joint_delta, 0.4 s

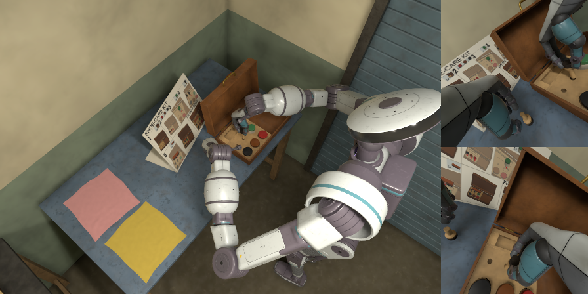R joints 45 39 -48 113 34 -98 67, 587 -151 105, -29 9 -95, 91 -28 -30, 19, tips 22 38 153, 30 79 154, 6 77 153. L joints 42 35 -48 112 32 -71 30, 628 59 102, -1 -3 -100, -91 42 -1, 24, tips 22 -36 153, 30 -80 154, 6 -81 155. Torso joints 554. Base. Camera 105 748 1608, 30 -43 -85, -83 -56 0

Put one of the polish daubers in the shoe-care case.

R500500500500500500500485t502513497i500488496m500499499 L505495492499489492495499t500500500i500499500m500500500 B500500500
